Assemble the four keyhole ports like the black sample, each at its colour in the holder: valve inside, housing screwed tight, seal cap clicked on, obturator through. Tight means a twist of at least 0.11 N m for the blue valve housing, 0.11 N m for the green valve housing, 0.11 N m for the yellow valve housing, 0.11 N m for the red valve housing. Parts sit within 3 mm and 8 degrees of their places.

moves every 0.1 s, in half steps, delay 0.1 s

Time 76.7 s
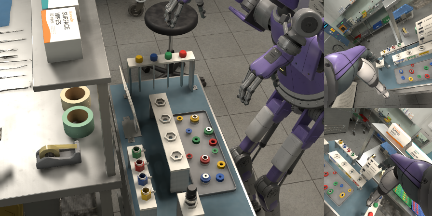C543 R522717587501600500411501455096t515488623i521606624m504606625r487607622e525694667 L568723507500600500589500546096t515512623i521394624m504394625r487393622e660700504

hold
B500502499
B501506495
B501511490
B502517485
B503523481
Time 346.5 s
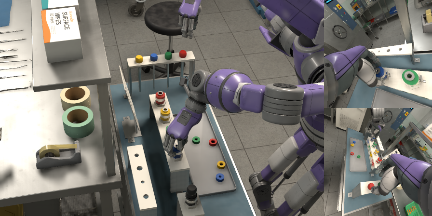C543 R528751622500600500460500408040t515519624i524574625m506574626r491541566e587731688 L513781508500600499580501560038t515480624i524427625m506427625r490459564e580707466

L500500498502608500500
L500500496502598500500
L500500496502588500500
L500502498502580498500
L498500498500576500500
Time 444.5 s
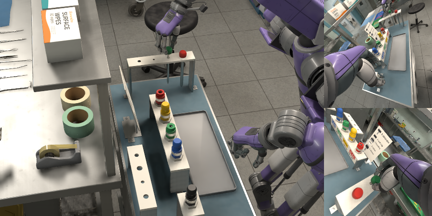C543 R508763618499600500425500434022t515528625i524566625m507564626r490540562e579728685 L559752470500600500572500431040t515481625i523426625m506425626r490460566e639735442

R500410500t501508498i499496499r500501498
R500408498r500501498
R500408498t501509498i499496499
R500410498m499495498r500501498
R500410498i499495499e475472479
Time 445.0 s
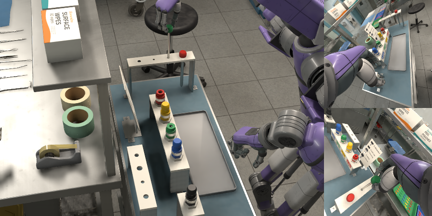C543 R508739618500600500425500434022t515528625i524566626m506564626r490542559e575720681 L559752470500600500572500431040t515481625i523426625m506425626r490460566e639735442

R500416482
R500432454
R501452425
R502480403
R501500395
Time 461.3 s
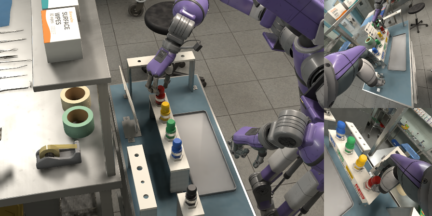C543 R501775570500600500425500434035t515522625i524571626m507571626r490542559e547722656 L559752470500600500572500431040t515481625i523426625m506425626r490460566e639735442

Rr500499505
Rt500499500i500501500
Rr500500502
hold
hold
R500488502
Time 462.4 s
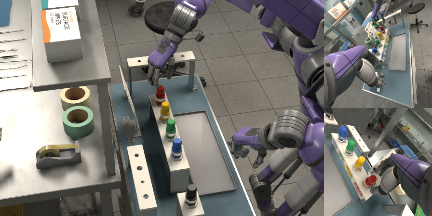C543 R504765577500600500429500430045t515516625i524577626m507577626r490540566e554721665 L559752470500600500572500431040t515481625i523426625m506425626r490460566e639735442

R550472593500478500500
R550474593500478500500
R550474593502476498500
R550472595502476498500
R550474593500478498500
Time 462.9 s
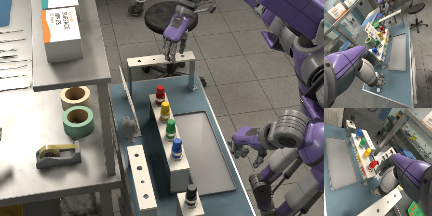C543 R517758601499600500445500417045t515516625i524577626m507577626r490540566e573728682 L559752470500600500572500431040t515481625i523426625m506425626r490460566e639735442

R550474593500478498500
R542478579502480498500
R532482561502486498500
R519490536502490500500
hold
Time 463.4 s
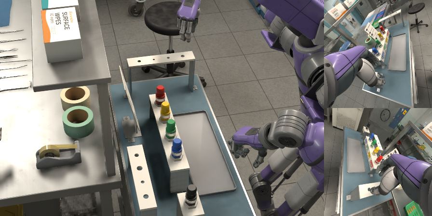C543 R528752621500600500459500409045t515516625i524577626m507577626r490540566e587733688 L559752470500600500572500431040t515481625i523426625m506425626r490460566e639735442

L500500500
hold
hold
hold
hold
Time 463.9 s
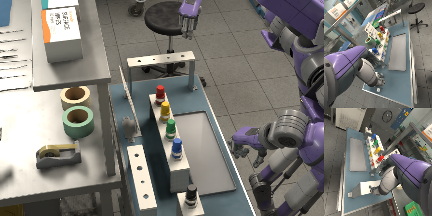C543 R528751622499600500460500408045t515516625i524577626m507577626r490540566e587733688 L559752470500600500572500431040t515481625i523426625m506425626r490460566e639735442

hold
hold
hold
hold
hold
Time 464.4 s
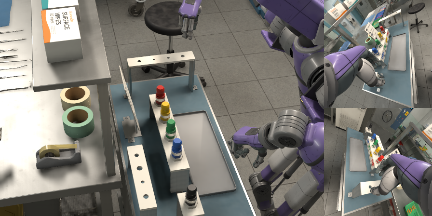C543 R528752622500600500460500408045t515516625i524577626m507577626r490540566e587733688 L559752470500600500572500431040t515481625i523426625m506425626r490460566e639735442

done
